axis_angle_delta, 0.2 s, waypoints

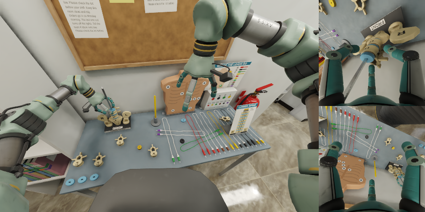R 432 -133 1220, 0 0 -100, 0 100 0, 142, tips 0 -82 147, 71 41 147, -71 41 147. L 612 325 957, 5 -39 -92, -16 90 -40, 65, tips 0 40 147, 35 -21 146, -35 -21 147. Base. Camera 110 0 1470, 72 -1 -69, -2 -100 0

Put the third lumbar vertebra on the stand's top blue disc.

right position: 0.0 0.0 0.0; thumb: 0.0 0.0 0.0
left position: -0.1 0.6 0.4; gripper: 6.5; thumb: 0.0 0.0 0.0; index: 0.0 0.1 0.0; middle: 0.0 0.0 0.0
base: 0.0 0.0 0.0
